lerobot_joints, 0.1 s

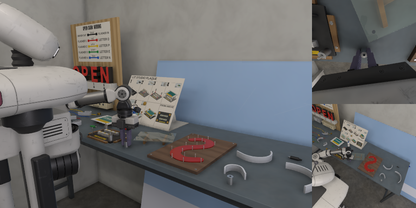R joints -79 104 69 126 66 98 -70, 583 72 20, 0 -1 -100, 30 -95 1, 17. Torso joints 418. Base. Camera -92 -704 406, 73 65 -21, 66 -75 -2
{"j1.pos": -78.6, "j2.pos": 103.7, "j3.pos": 68.6, "j4.pos": 126.3, "j5.pos": 65.8, "j6.pos": 98.1, "j7.pos": -69.6, "grip.pos": 16, "t1.pos": 418.1, "forward.pos": 0.0, "left.pos": 0.0, "turn_left.pos": 0.0}

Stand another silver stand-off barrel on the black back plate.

{"j1.pos": -78.6, "j2.pos": 104.6, "j3.pos": 67.2, "j4.pos": 125.4, "j5.pos": 64.3, "j6.pos": 98.9, "j7.pos": -69.4, "grip.pos": 0, "t1.pos": 418.2, "forward.pos": 0.1, "left.pos": 0.2, "turn_left.pos": 0.0}
